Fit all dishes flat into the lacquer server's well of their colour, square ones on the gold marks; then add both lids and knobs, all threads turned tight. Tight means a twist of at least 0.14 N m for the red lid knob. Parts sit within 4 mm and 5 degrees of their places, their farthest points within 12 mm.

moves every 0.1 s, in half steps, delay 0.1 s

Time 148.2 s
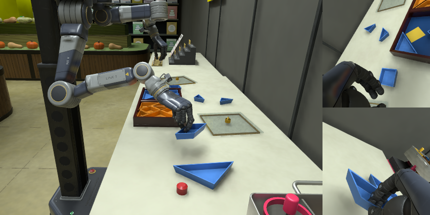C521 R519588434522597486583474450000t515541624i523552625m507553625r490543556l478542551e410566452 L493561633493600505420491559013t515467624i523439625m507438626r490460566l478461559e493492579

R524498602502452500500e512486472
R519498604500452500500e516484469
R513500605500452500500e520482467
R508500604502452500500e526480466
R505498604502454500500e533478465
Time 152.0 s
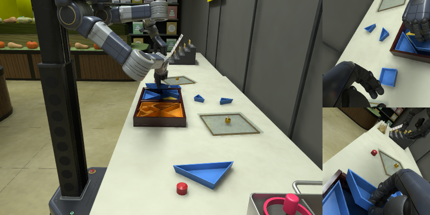C521 R493593577500596527501473596000t515541624i523552625m507553625r490543556l478542551e475541464 L493562633493600505420492559013t515467624i523439625m507438626r490460566l478461559e493492579

R498530500504502501500
R498526500502500502500
R498520498
R498516498
R500512498
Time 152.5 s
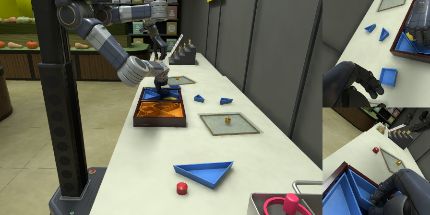C521 R493600577499595530502470595000t515541624i523552625m507553625r490543556l478542551e470547465 L493562633493600505420492559013t515467624i523439625m507438626r490460566l478461559e493492579

R498508500
hold
R498500498
hold
hold
Rt504530485i497484493m498484490 L498498498
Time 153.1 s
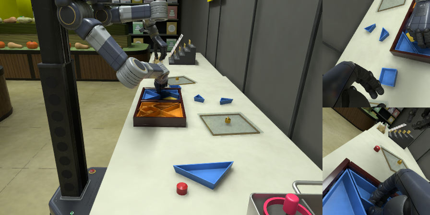C521 R493602577499595530502470595000t515541624i523552625m507553625r490543556l478542551e470548465 L493562633493600505420492559013t515467624i523439625m507438626r490460566l478461559e493492579

Rt501511496i499495498m499494497
Rt500499500i499501500m500501500
Rt499498500i497502500m500502500
Rt500497500i499503500m500503500
Rt500497500i500504500m500504500
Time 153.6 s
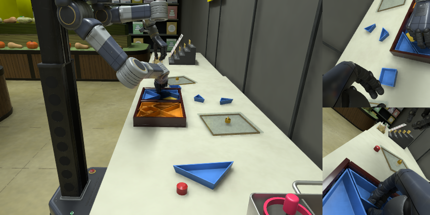C521 R493602577499595530502470595001t515538624i523554626m507555626r490543556l478542551e470548465 L493562633493600505420492559013t515467624i523439625m507438626r490460566l478461559e493492579

Rt500493500i500508500m500508500r500498504l500499504
Rt500495500i500506500m500505500l500499503
Ri500503500r500498507l501498506
Rl500500503
Rl500500503
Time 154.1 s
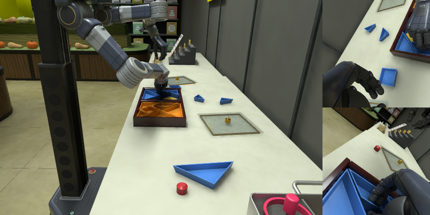C521 R493603577499595530502470595014t515533624i523562626m507561625r490541561l478540556e470548465 L493562633493600505420492559013t515467624i523439625m507438626r490460566l478461559e493492579

Rr500500502l500500502
Rr500500502
hold
Rr500500502l501500501
hold
R498496498
R498480498l500499501e512488496
R502462498e517478492
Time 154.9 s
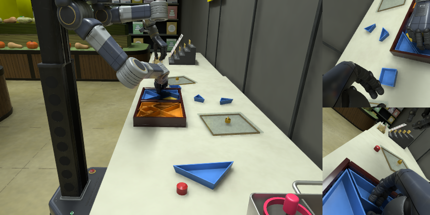C521 R493602577499595530502470595014t515532624i523561626m507561625r490540566l479540559e470548465 L493562633493600505420492559013t515467624i523439625m507438626r490460566l478461559e493492579

R521450493500506498500e519472489
R544448486500514498500e520470487
R576462477498522500500e517474490
R599478470498530500500e514480496
R608488467498532500500e514480500
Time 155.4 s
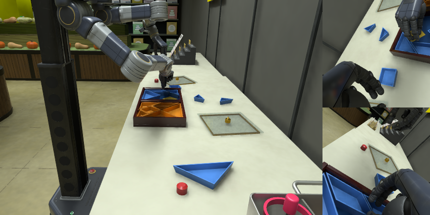C521 R504591574502596529512471595014t515532624i523561626m507561625r490540566l479539560e475541462 L493562633493600505420492559013t515467624i523439625m507438626r490460566l478461559e493492579

R610494466498532498500e515482508
R611498468498532498500e516484516
R609500469498532498500e517484522
R597504472498530498500e516486526
R581508474498524498500
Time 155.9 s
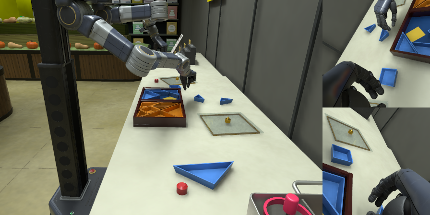C521 R535590565511596525540473587014t515532624i523561626m507561625r490540566l479539560e479536464 L493562633493600505420492559013t515467624i523439625m507438626r490460566l478461559e493492579

R552518483498516500500
R525524490498508500500
R508516497500504498500
hold
hold
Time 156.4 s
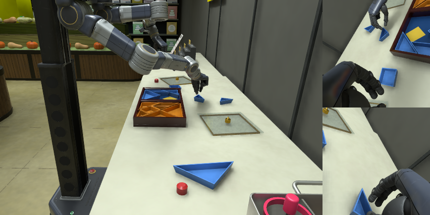C521 R549595561514597522552474581014t515532624i523561626m507561625r490540566l479539560e480536470 L493562633493600505420492559013t515467624i523439625m507438626r490460566l478461559e493492579

hold
R496514499
R496528499
R496532499
R496530499
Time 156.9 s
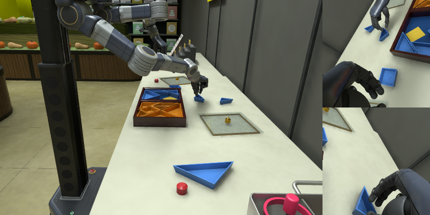C521 R549598561514597522552474581014t515532624i523561626m507561625r490540566l479539560e479538471 L493562633493600505420492559013t515467624i523439625m507438626r490460566l478461559e493492579

R496528499
R498520498
R498512498
R498506498
hold
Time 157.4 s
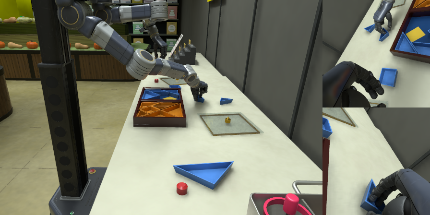C521 R549605561514597522552474581014t515532624i523561626m507561625r490540566l479539560e477542474 L493562633493600505420492559013t515467624i523439625m507438626r490460566l478461559e493492579

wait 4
R496496499
hold
hold
hold
Rt500504500i500494500m500495500
hold
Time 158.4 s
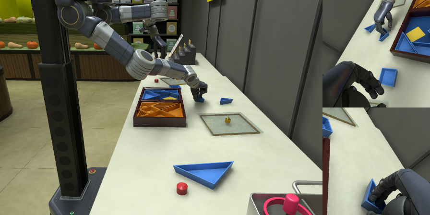C521 R549605561514597522552474581014t515532624i523561626m507561625r490540566l479539560e477542474 L493562633493600505420492559013t515467624i523439625m507438626r490460566l478461559e493492579

Ri500494500m500494500
Rt500504500i500494499m500494499
Ri500495500m500494500
Rt500504500
Rt501507497i499496498m499497498
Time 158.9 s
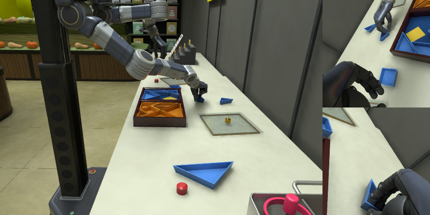C521 R549605561514597522552474581001t515537624i524553626m507553625r490540566l479539560e477542474 L493562633493600505420492559013t515467624i523439625m507438626r490460566l478461559e493492579

Rt503523490i497489494m499490493r500500497l500501498
Rt505536480i495483490m498484489l501500497
Rt506538478i495481490m498482489l501501497
Rr500500497l501501497
Rm497481488
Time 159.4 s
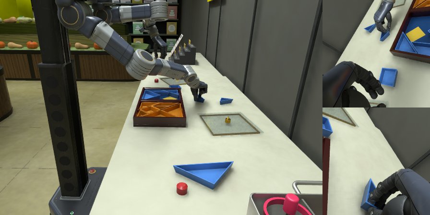C521 R549605561514597522552474581000t515540623i525551625m507552625r490540563l479539557e477542474 L493562633493600505420492559013t515467624i523439625m507438626r490460566l478461559e493492579

Ri494481490r500500497l500500498
Rr500500497l500500498
R498488498
R498470498r499501497l500501498e515480490
R494452499500496500500
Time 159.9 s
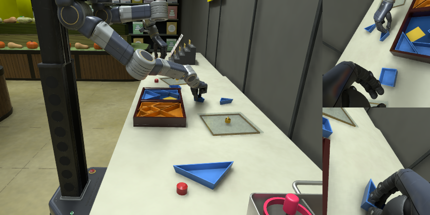C521 R549604561514597522552474581000t515540623i524551625m507552625r491540559l479540554e477542473 L493562633493600505420492559013t515467624i523439625m507438626r490460566l478461559e493492579

R484436500500490500500
R470434502500478500500r500501498l500501498
R452444505500462500500
R437462509500450500500
R431478510500444500500
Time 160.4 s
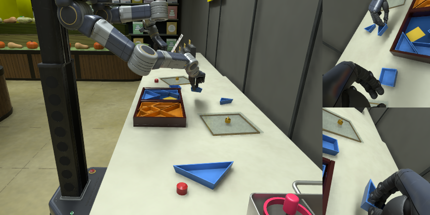C521 R542589561510597524537474589000t515540623i524551625m507552625r490542556l478542551e479536467 L493562633493600505420492559013t515467624i523439625m507438626r490460566l478461559e493492579

R431490510502444502500e502502516
R431498510502442502500e507498523
R429500510500442500500e510496531
R429500510500444500500e511494537
R431498510500444502500e512490541
